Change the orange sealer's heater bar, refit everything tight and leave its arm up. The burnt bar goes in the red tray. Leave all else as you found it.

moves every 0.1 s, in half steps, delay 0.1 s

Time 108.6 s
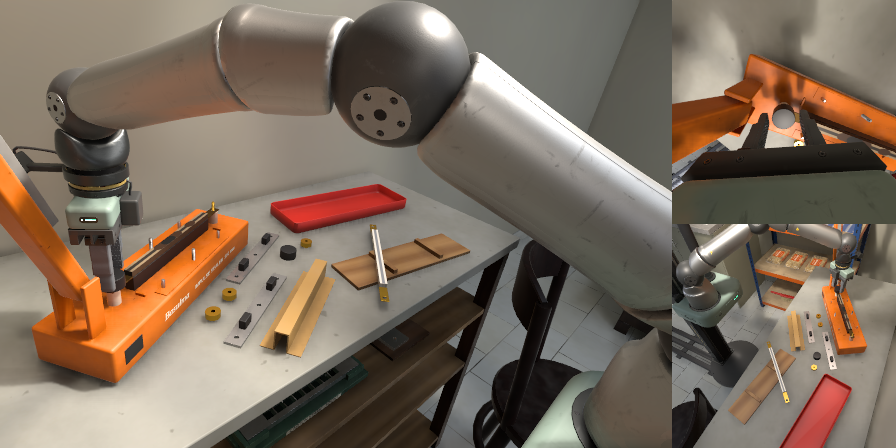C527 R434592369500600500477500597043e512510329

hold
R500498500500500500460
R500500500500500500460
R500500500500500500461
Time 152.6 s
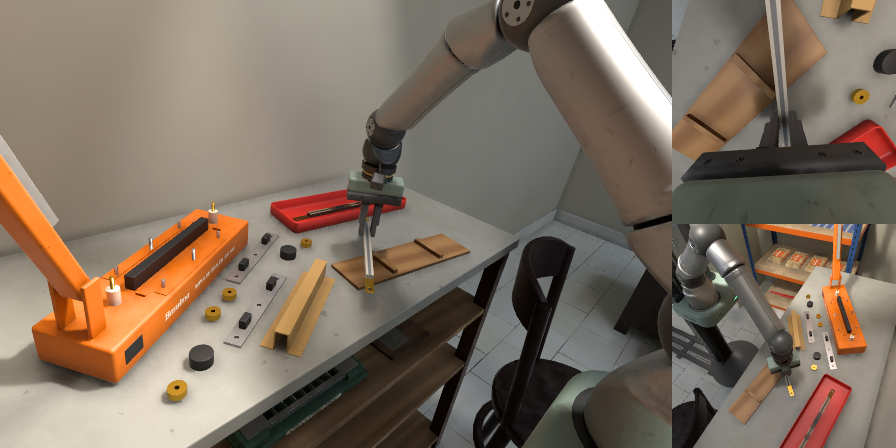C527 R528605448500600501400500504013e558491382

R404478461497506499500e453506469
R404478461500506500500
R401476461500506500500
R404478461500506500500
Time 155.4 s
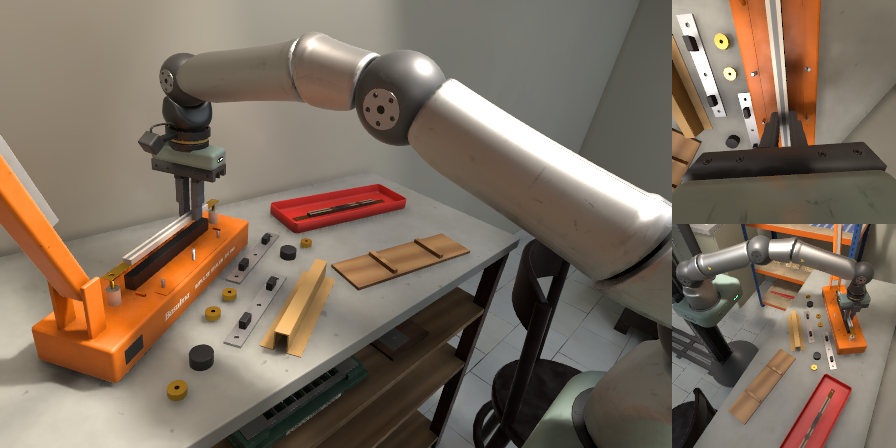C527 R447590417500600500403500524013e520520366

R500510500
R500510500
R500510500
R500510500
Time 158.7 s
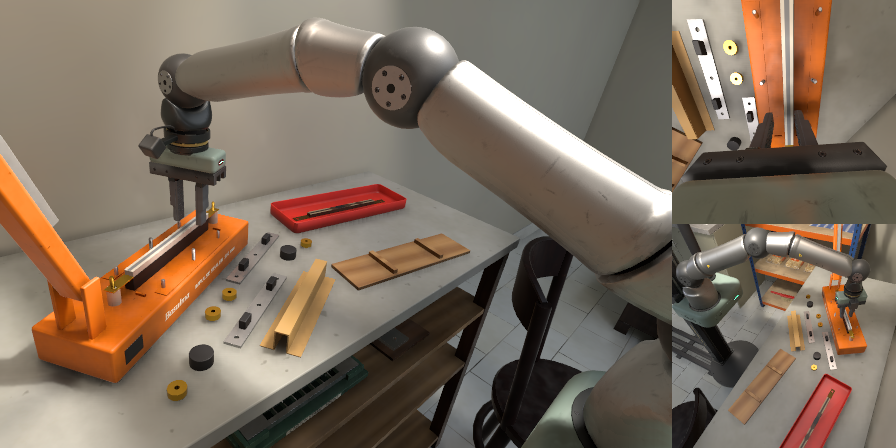C527 R447590413500600500402500519030e521512362

R522516405500482500500
R522518405500482500500
R522520405500482500500
R524520407500484500500
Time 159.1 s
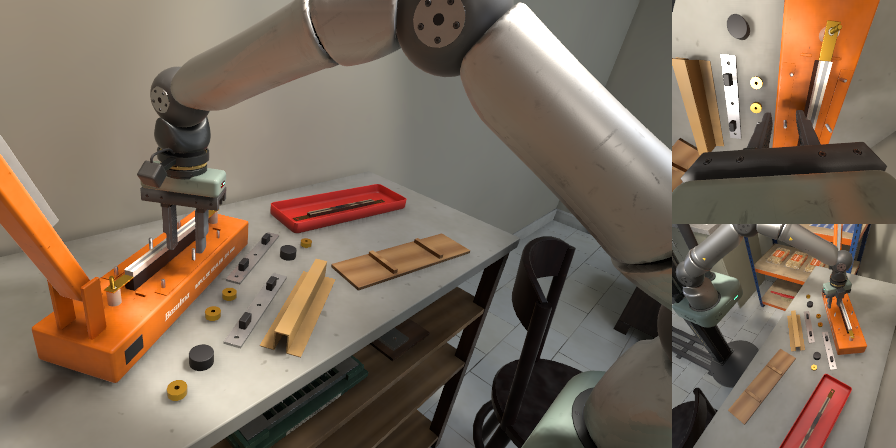C527 R453592390500600500400500504034e526497351

R524520407500484500500e512468453
R522520405499482498500e509472453
R522520405499482498500
R524520407500484500500
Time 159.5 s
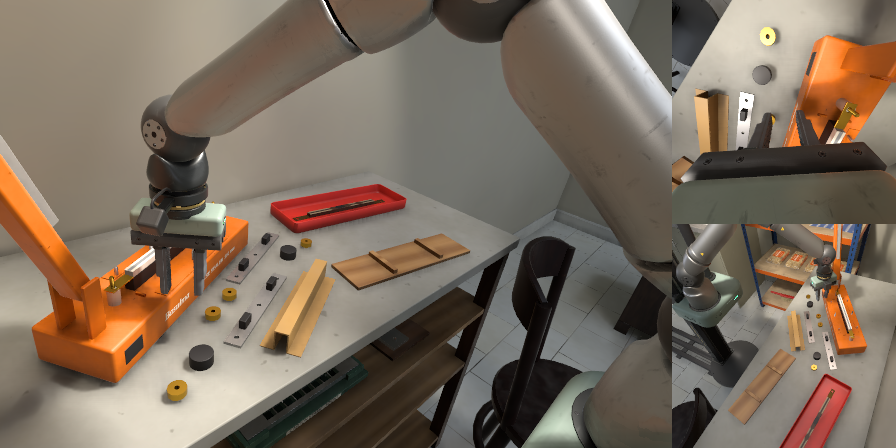C527 R457597369500600500400500490034e529489341

R523522409500484500500
R519524417500484500500
R514526442499486498500
R508522466499490498500
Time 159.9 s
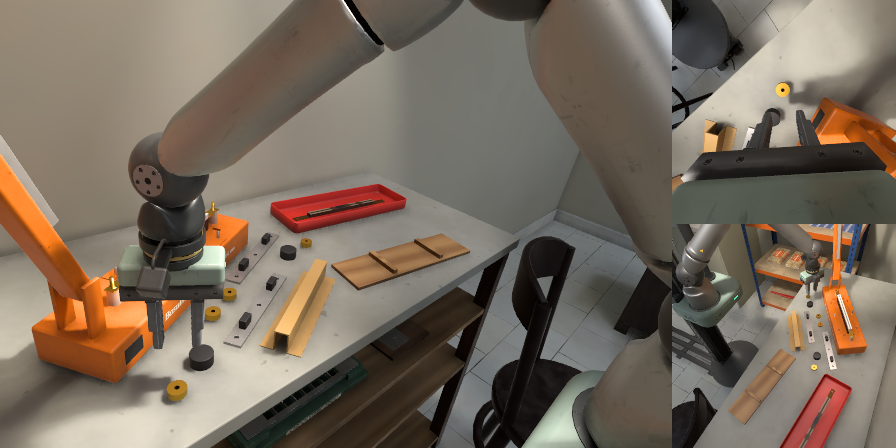C527 R462602349500600500403500478034e530485333

R503512486
R502504496
hold
hold
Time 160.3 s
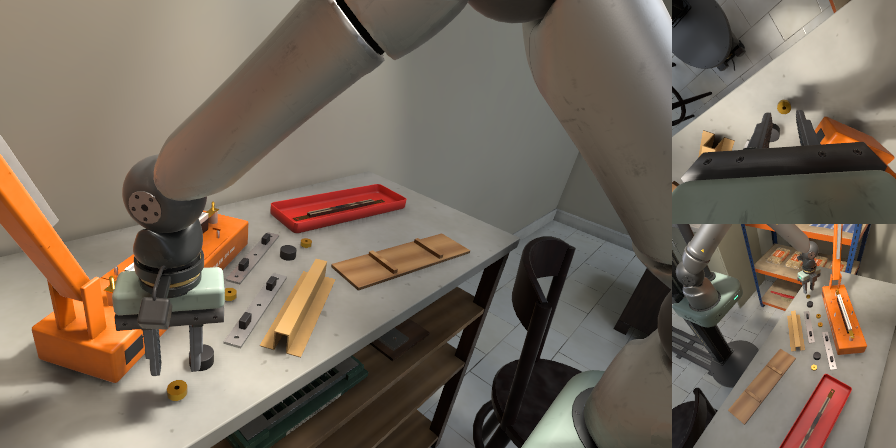C527 R463605345500600500404500473034e530486332

hold
R500514500
R500530500
R500538500
R500538500
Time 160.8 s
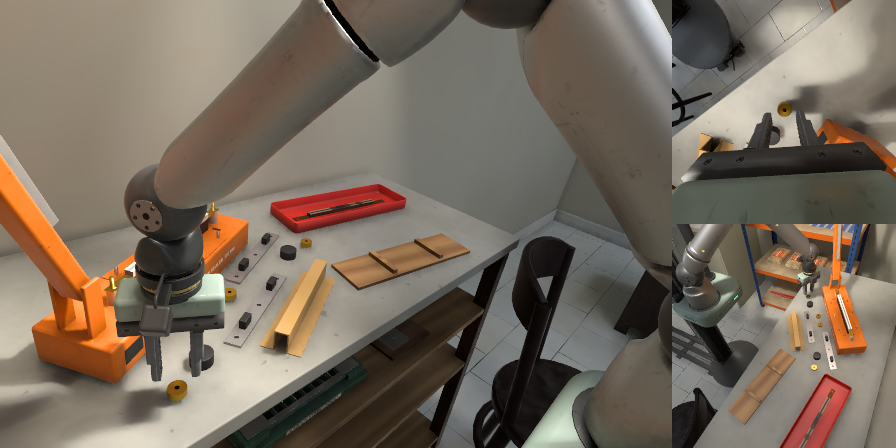C527 R463608345500600500404500473034e528488332

R500534500
R500526500
R500514500
hold
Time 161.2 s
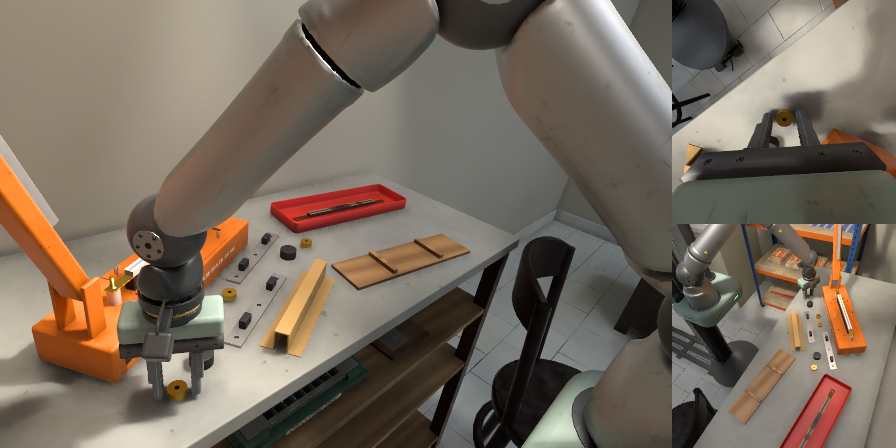C527 R463615345500600500404500473034e525492333

hold
R500500500500500500466
hold
hold
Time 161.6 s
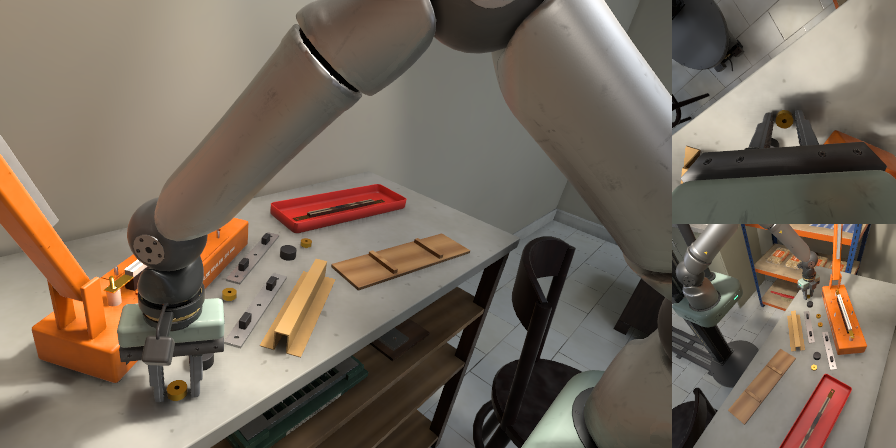C527 R463616345500600500404500473024e524492333

R500500500
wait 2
R501484504501498502500e507492493
R499470513500494500500
R496460534500488500500
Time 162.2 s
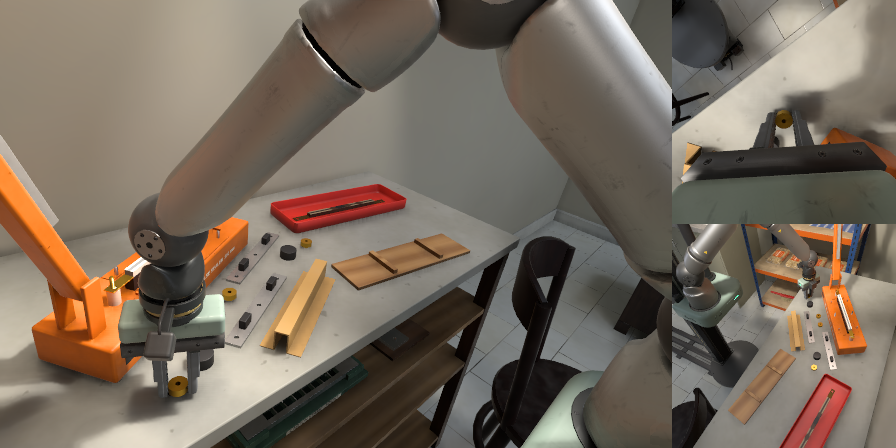C527 R463615345500600500404500473023e525491332

R491458562500482500500
R490456577500478500500
R484458583500476500500
R471454578500474500500
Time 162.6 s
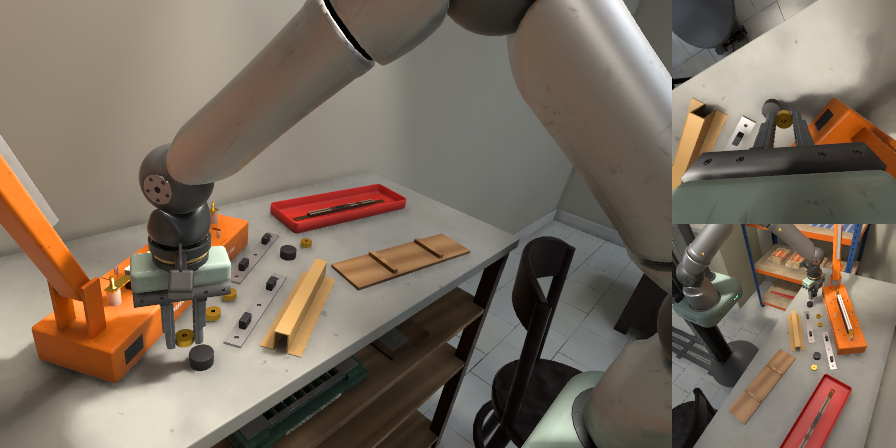C527 R461604359500600500409500458023e529489339

R455450565500472500500
R437450538500472500500
R421454512500472500500e469538504
R416460494500474500500
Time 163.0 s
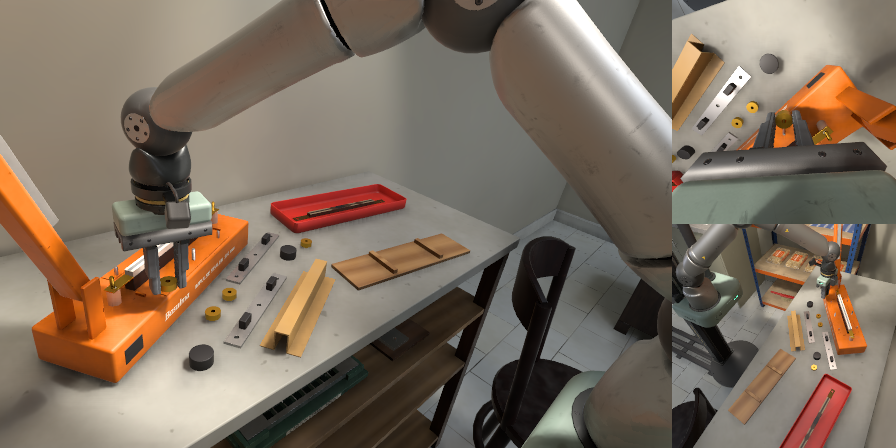C527 R450593371500600500420500440023e528493347

R423468487500478500500
R443484488499482503500
R464500493499488503500
R483504497500494500500
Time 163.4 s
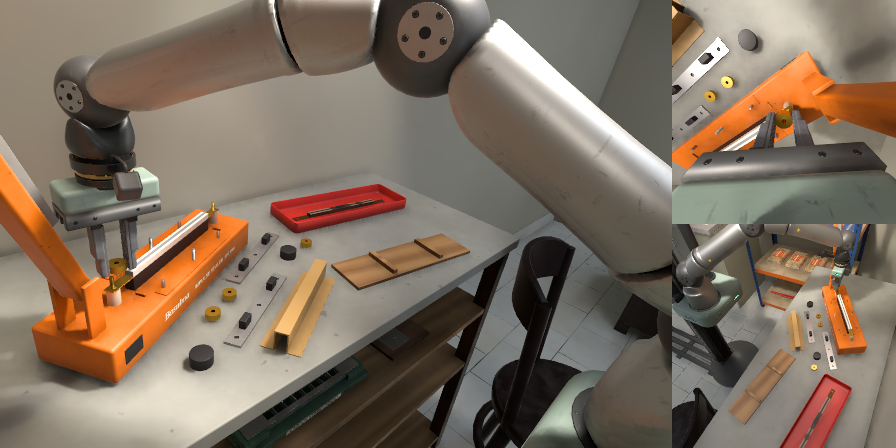C527 R436588369500600500430500429023e520503347

hold
hold
hold
hold
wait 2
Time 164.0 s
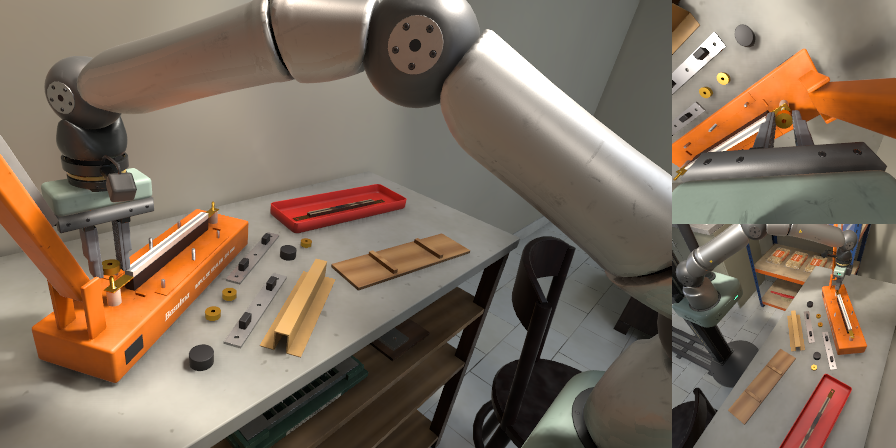C527 R434588369500600500432500427023e518505347

hold
R500502500
R500506500
R500508500
R500510500
R500510500501500502500
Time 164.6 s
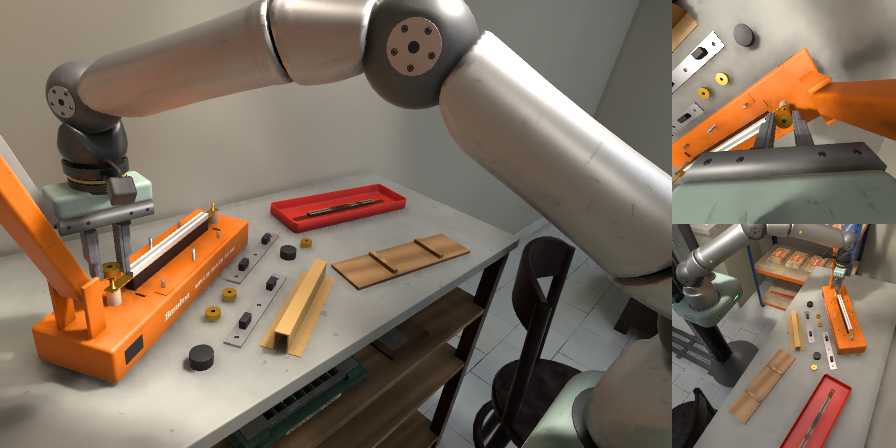C527 R434589369500600500432500427023e518506347

R500510500
R500510500
R500512500
R500510500
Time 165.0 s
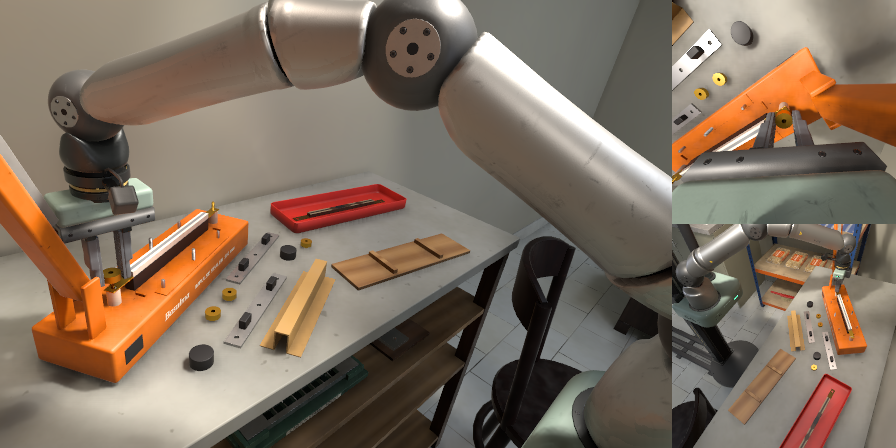C527 R434592369499600500432500427023e518506347

R500510500
R500510500
R500500500
hold
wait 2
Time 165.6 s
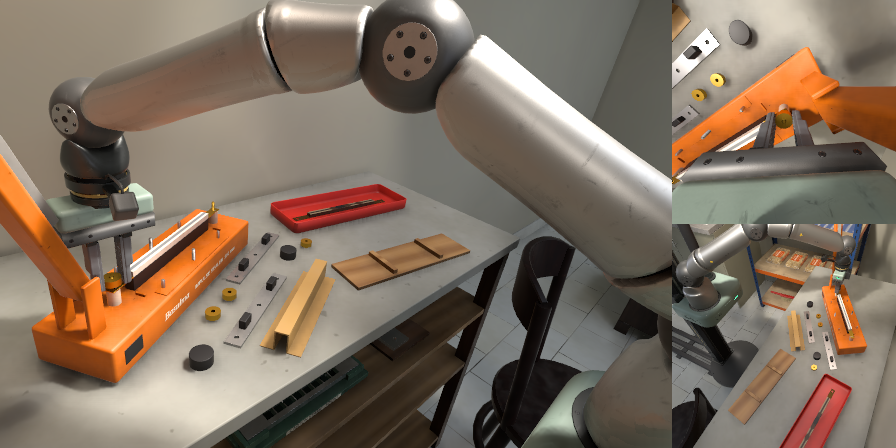C527 R434594369500600500432500427023e518507347

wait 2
R500500500500502500500
R500500500500516500500
R500500500500534500500
R500500500500566500500
R500500500500596500500
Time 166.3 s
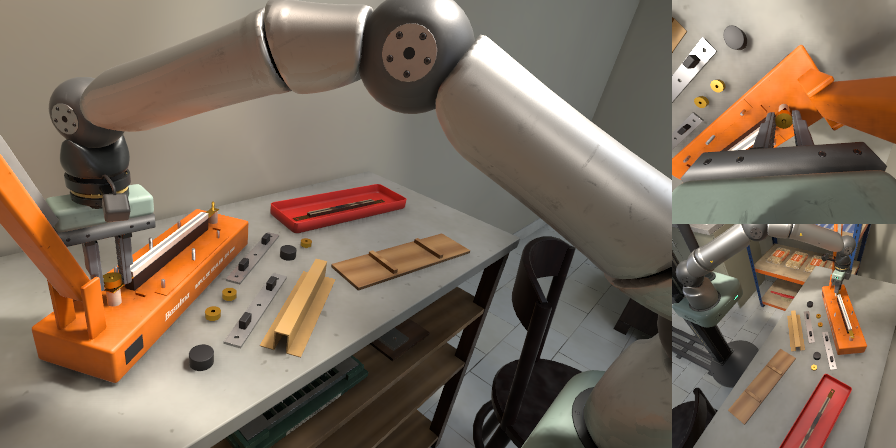C527 R434594369500600500423500436023e517507346

R500500500500610500500
R500500500500612500500
R500500500500610500500
R501502502500610500500e491504472
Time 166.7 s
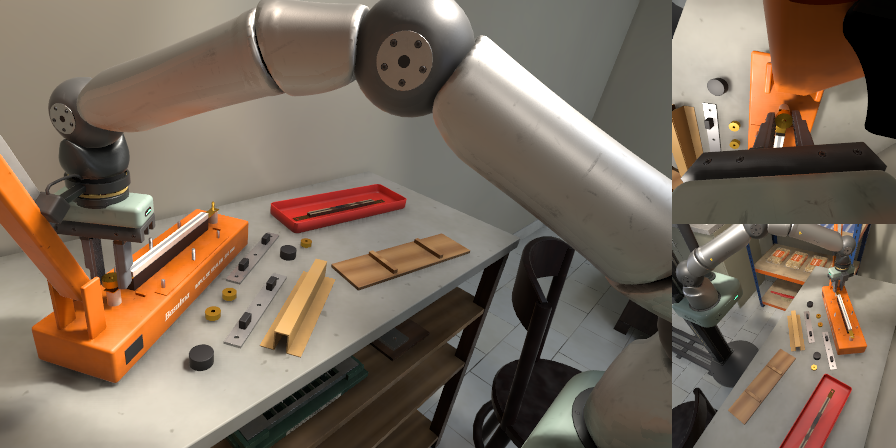C527 R434594369500600500401500510023e516507342

R501502502500610500500
R500502500500612500500
R500502500500612500500
R500502500500610500500
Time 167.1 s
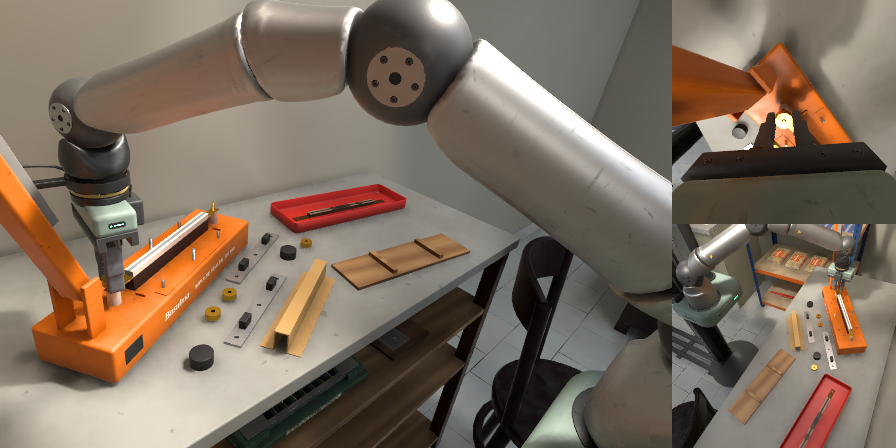C527 R434594369500600500443500582023e514508337

R501502502500610500500
R501502502500612500500
R501502502500612500500
R500502500500612500500e490512475
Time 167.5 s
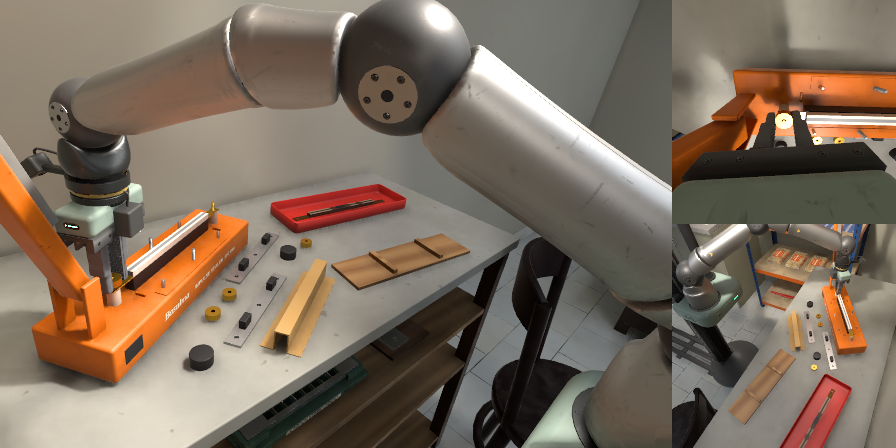C527 R434594369500600500513500599023e513509333

R500502500500612500500
R500502500500604500500
R501502502500562500500
R501502502500520500500
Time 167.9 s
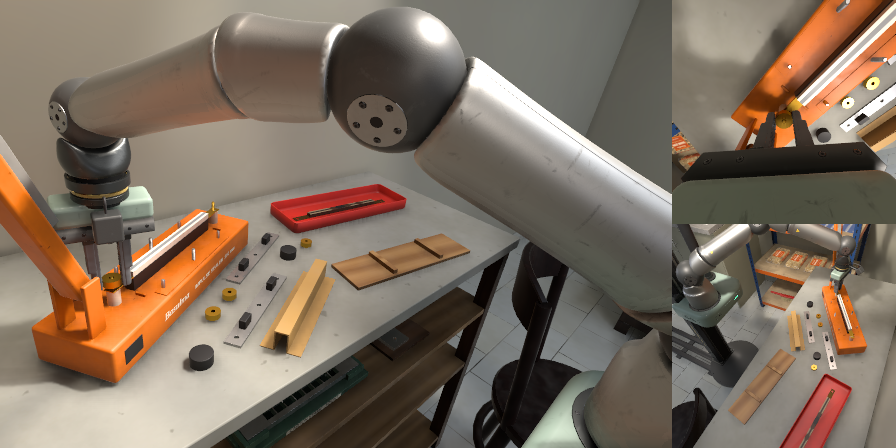C527 R434594369500600500588500547023e511511328

hold
hold
R500502500500456500510
R500502500500412500505
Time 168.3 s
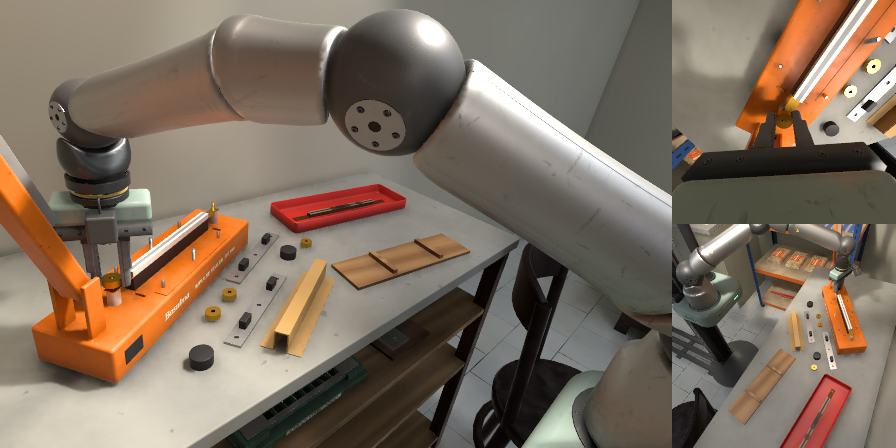C527 R434594369500600500592500539023e511511328

R500500500500398500500
R500498500500396500500e505494514
R500498500500396500500
R499500498500396500500
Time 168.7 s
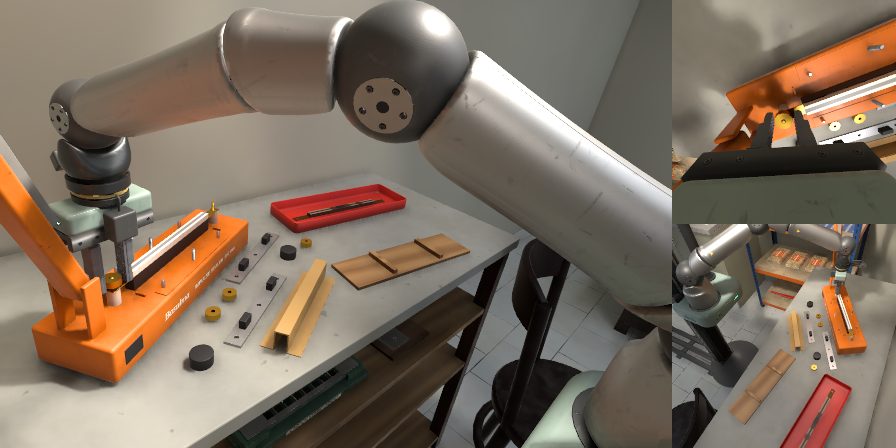C527 R434594369500600500543500590028e512510331

R500500500500398500500
R500498500500398500500
R500498500500396500500
R500500500500396500500
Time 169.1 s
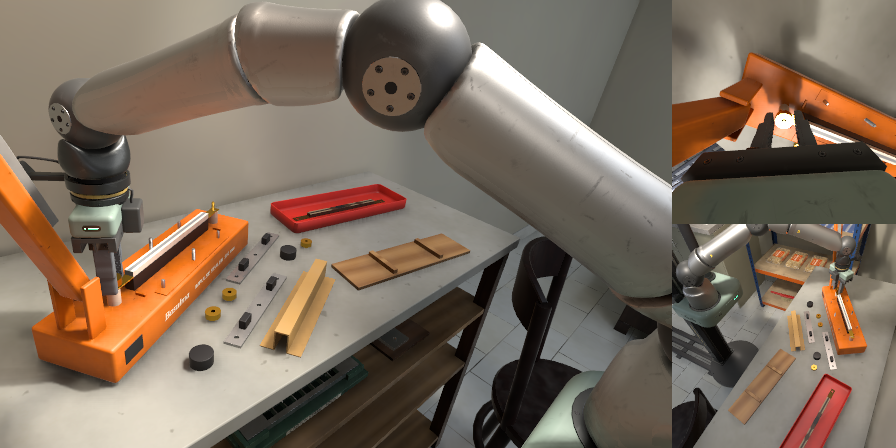C527 R434594369500600500466500594028e514508336

R500500500500398500500e505496514
R500500500500398500500
R500500500500398500500
R501500502500398500500
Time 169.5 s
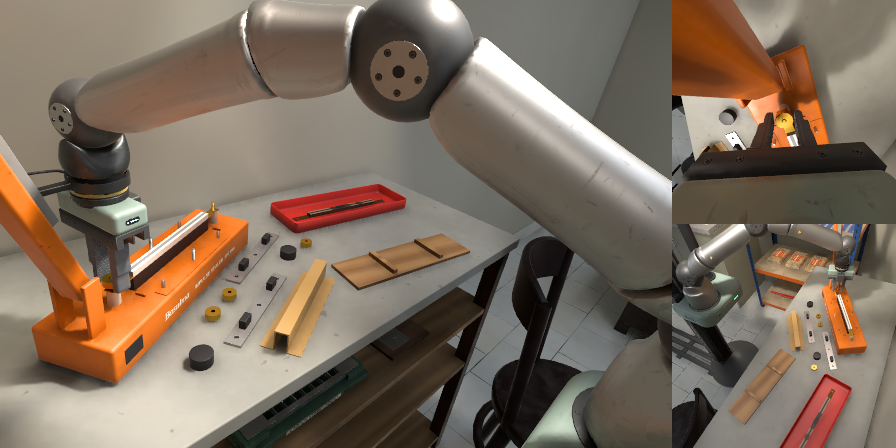C527 R434594368500600500409500541028e515507340

R500500500500396500500
R500500500500396500500
R500500500500398500500
R500500500500404500500
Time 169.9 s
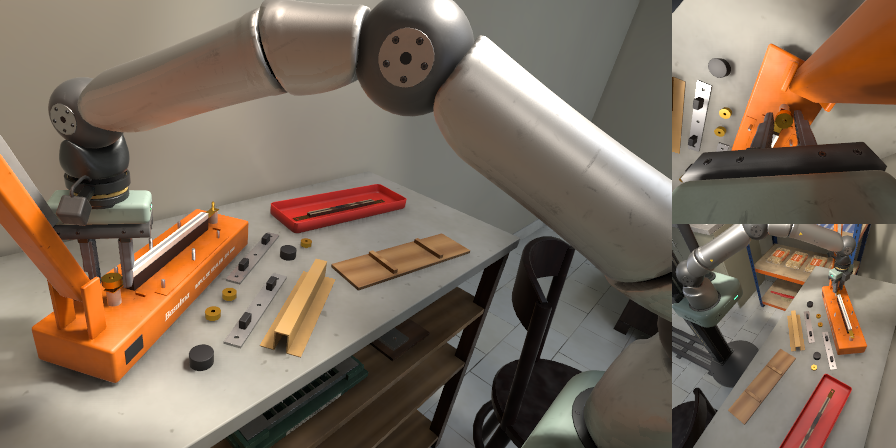C527 R434594369500600500407500463028e517507345

R500500500500440500500e502500506
R500500500498488501471
R499500498500542500500
R500500500500584500500
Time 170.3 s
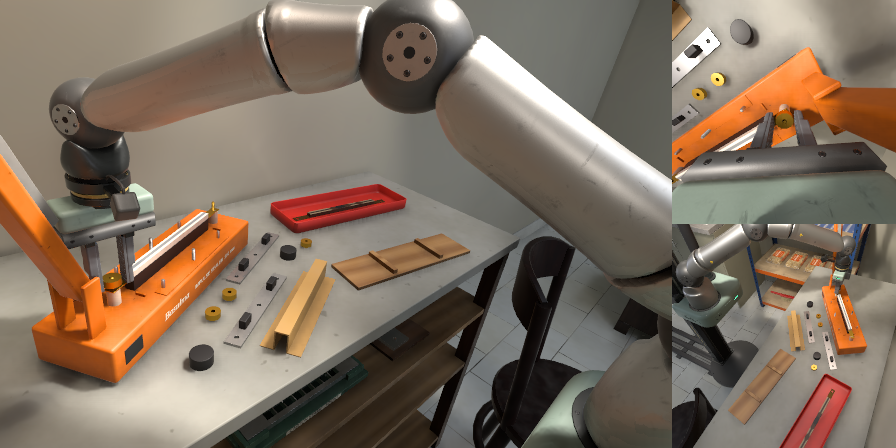C527 R434594369500600500432500427027e518507347

R500500500500602500500
R501500502500604500500
R501500502500602500500
R501500502500602500500
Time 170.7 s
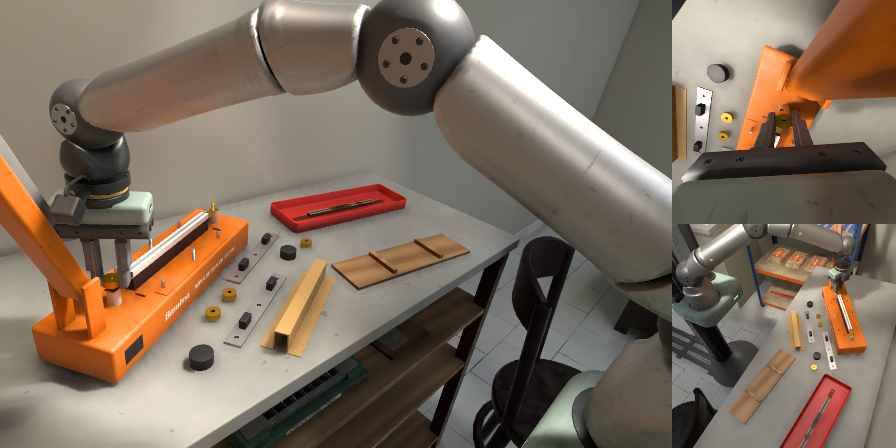C527 R434594369500600500401500489022e517507343

R501500502502604499500e491504472
R501500502502604499500
R501500502500604500500
R501500502500604500500
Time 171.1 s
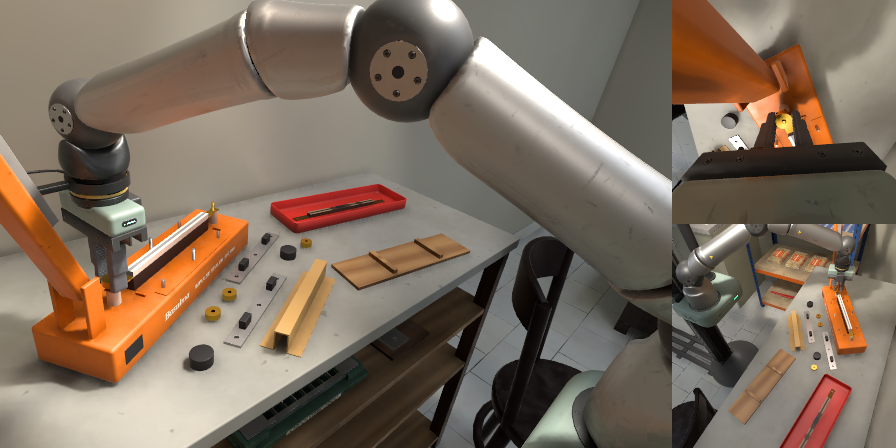C527 R434594369500600500423500564022e515507338

R501500502501602497500
R501500502499602498500
R501500502500604500500e493508476
R501500502500604500500
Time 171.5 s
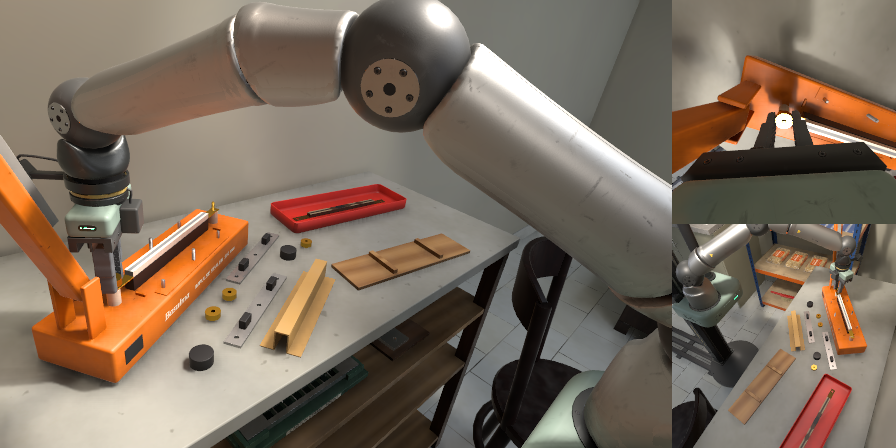C527 R434594369500600500491500600022e513509335

R501500502500602500500
R501500502500602500500
R503500501500604500500
R500500500500598500500
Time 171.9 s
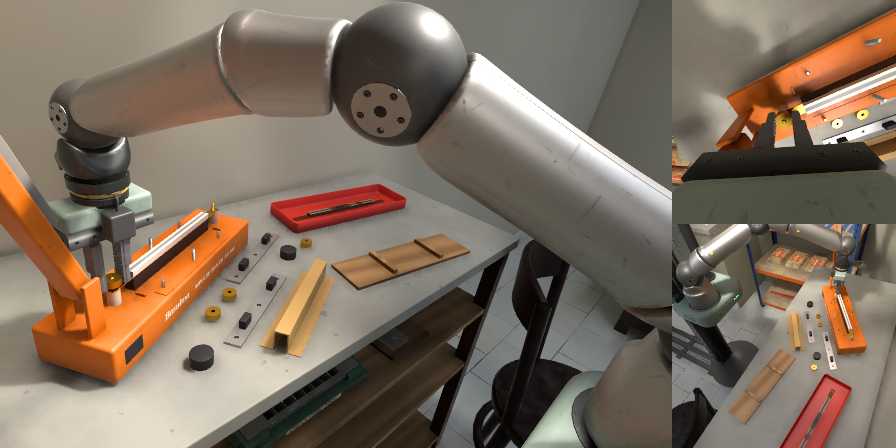C527 R434594369500600500565500576022e512510330

R500500500500560500500
hold
hold
hold
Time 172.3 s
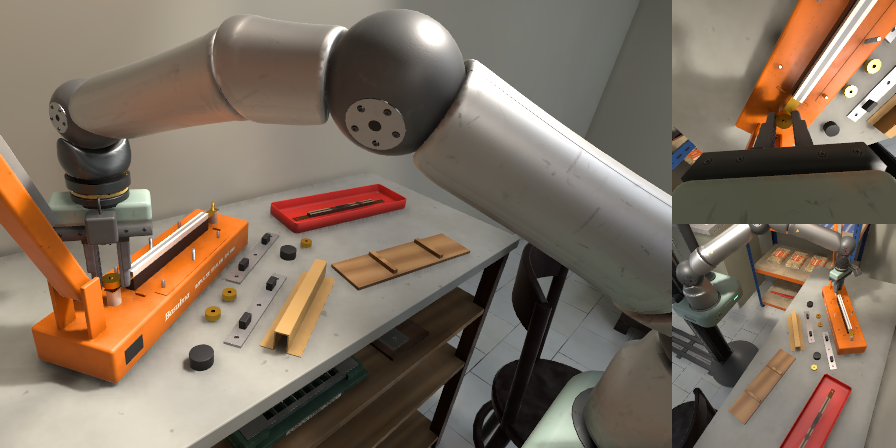C527 R434594369500600500592500538022e511511328

R500500500500456500510
R500500500500412500506e502496511
R500500500500398500500
R501500497500396500500
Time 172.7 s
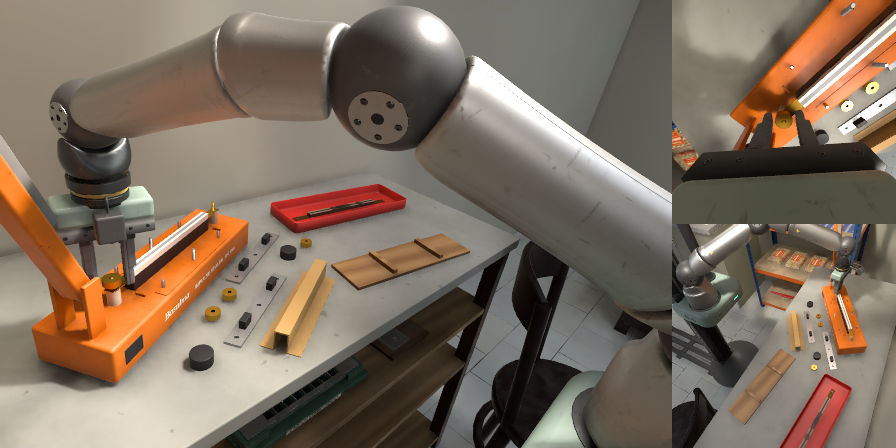C527 R434594369500600500575500566028e512511329

R501500502500396500500
R501500502500396500500
R500498500500396500500
R499498498500398500500
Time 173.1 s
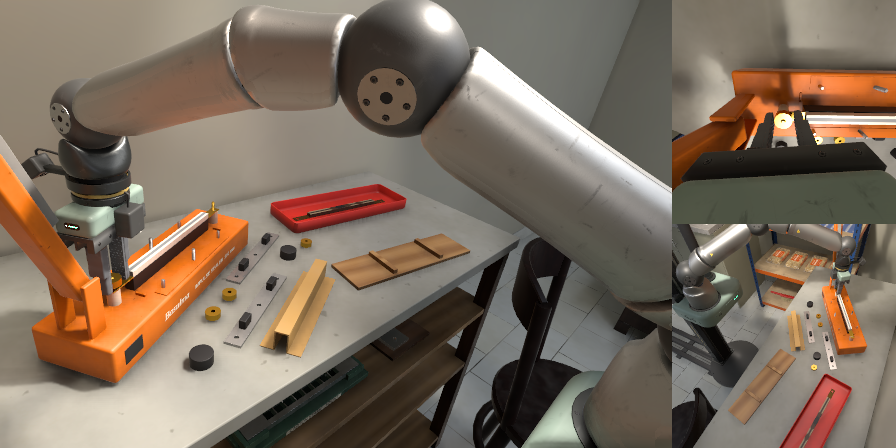C527 R434594369500600500504500600028e513509334

R500500500500398500500e503496512
R500502500500396500500
R500500500500396500500
R500500500500398500500
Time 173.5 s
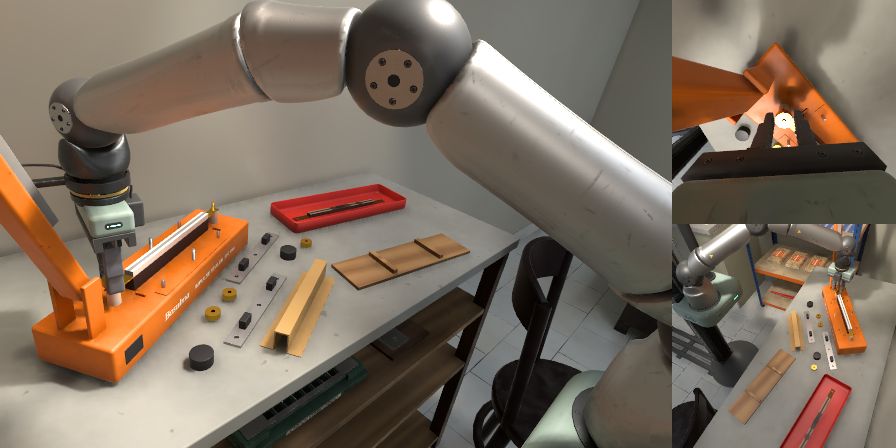C527 R434594369500600500431500573028e514508338

R500500500500398500500
R500500500500398500500
R500500500500398500500
R500500500500396500500
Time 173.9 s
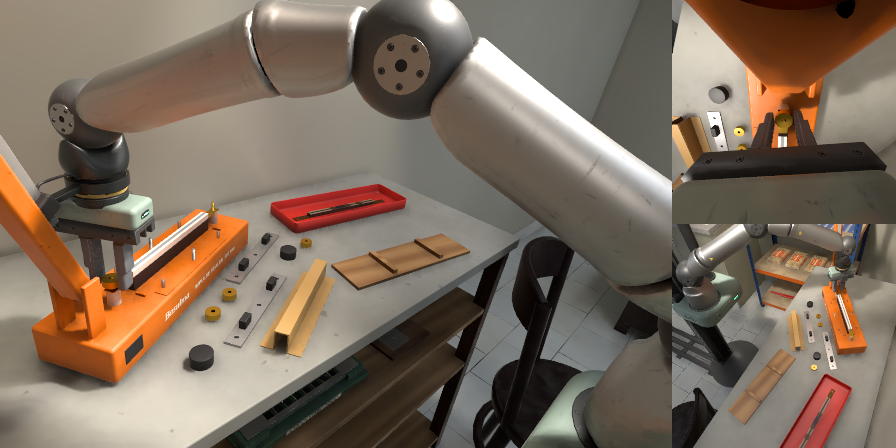C527 R434594369500600500400500503028e516507343

R500500500500396500500
R500500500498404501500e505500514
R500500500498442501500
R500498500500488500472
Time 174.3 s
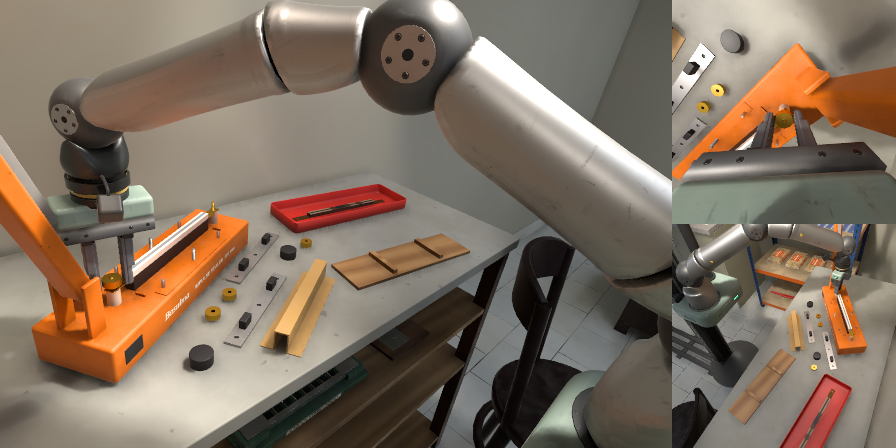C527 R434594369500600500427500432028e517507347

R500498500500540500500
R500500500500584500500
R500500500500602500500
R500500500500604500500
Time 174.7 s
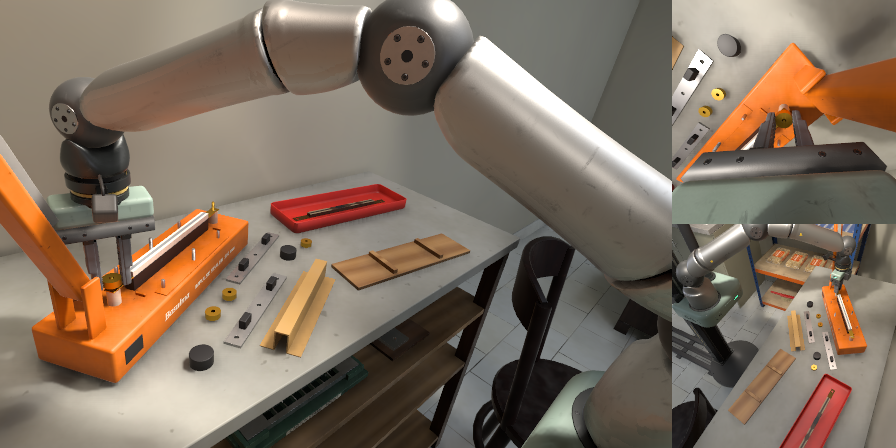C527 R434594369500600500412500452023e517507345

R500500500502604499500
R500500500502602499500
R500500500500602500500
R500500500500604500500
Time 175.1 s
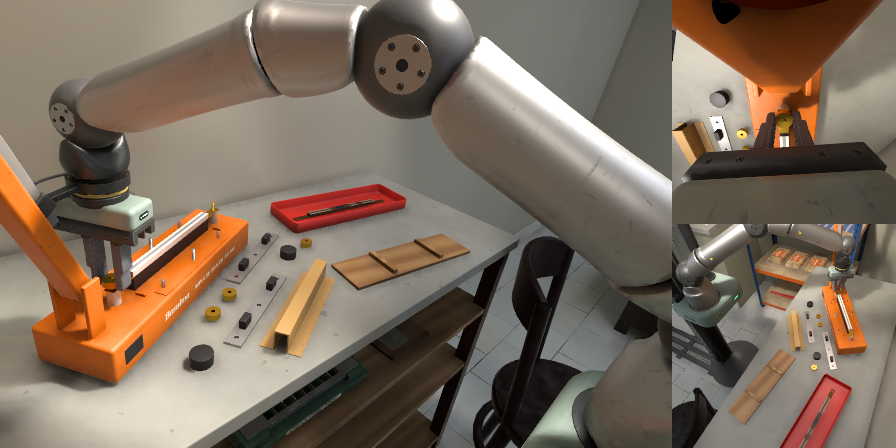C527 R434594369500600500404500529023e516507341

R500500500500604500500e491506472
R500500500500604500500
R500500500500602500500
R500500500500602500500
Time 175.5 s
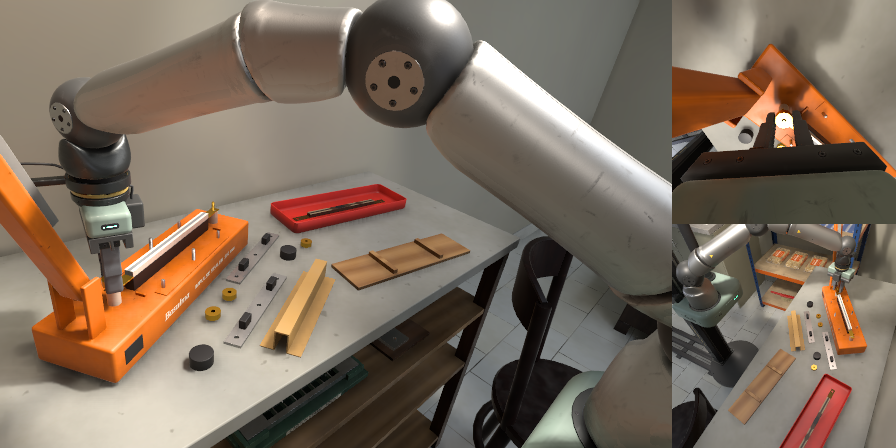C527 R434594369500600500454500589023e514508336

R500500500500604500500
R500500500500598500500
R500500500499574498500
R500500500499548498500
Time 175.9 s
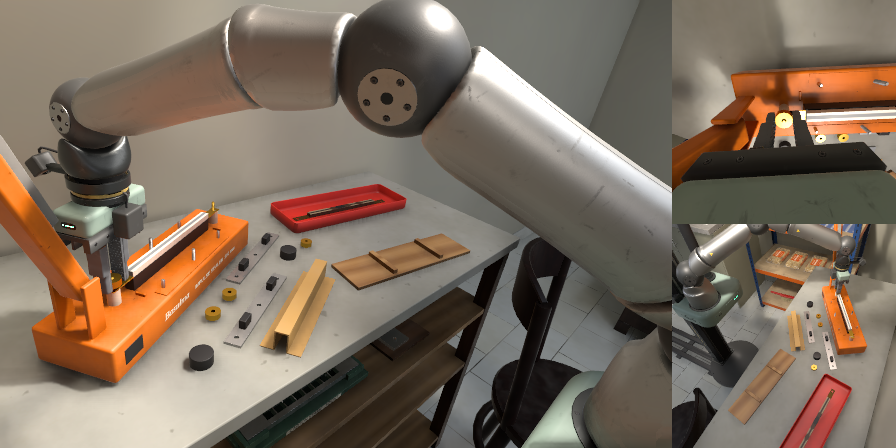C527 R434594369500600500521500598023e513509332

R500500500500536500500
R500500500500534500500
R500500500500534500500
R500500500500538500500
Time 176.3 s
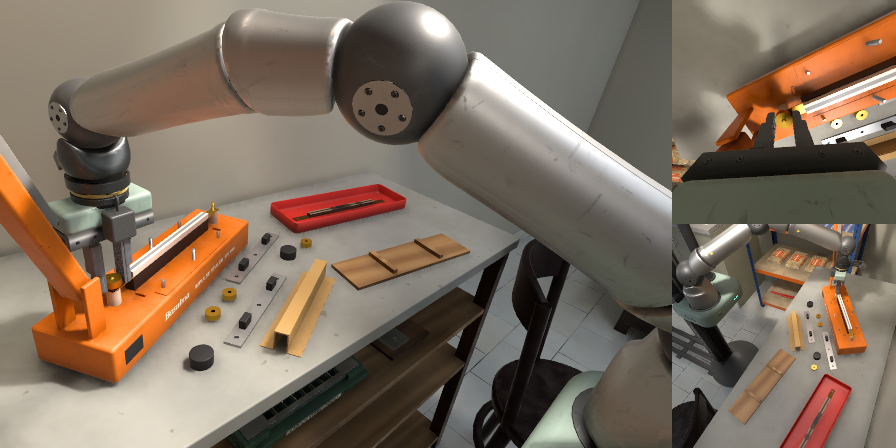C527 R434594369500600500558500581023e512510331

R501500502500564500500e493508483
R501500502500582500500
R500500500500556500500
R501500502500520500500
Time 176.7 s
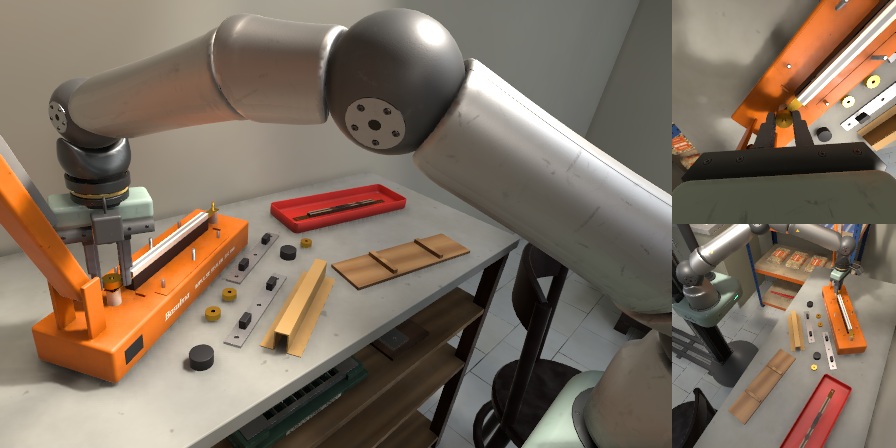C527 R434594369500600500588500547023e511512328

hold
hold
R501500502500456500510
R501500502500412500505
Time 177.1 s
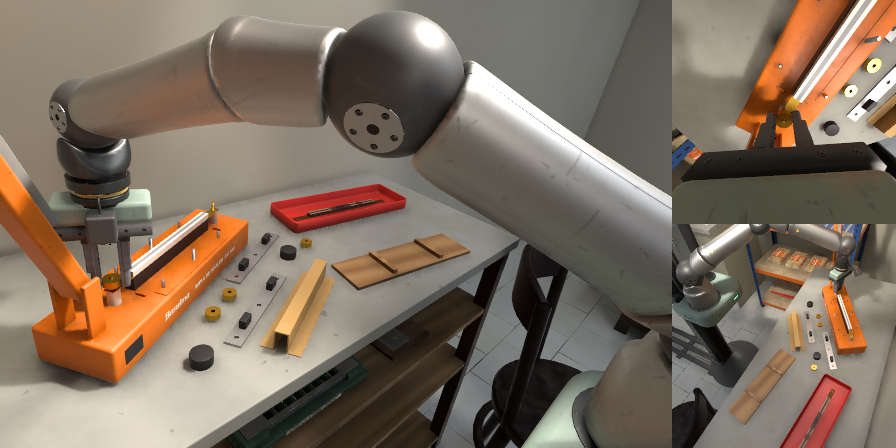C527 R434594369500600500592500539023e511512327

R501500502500398500500
R499500498500396500500
R499500498500396500500
R500500500500396500500e505494514
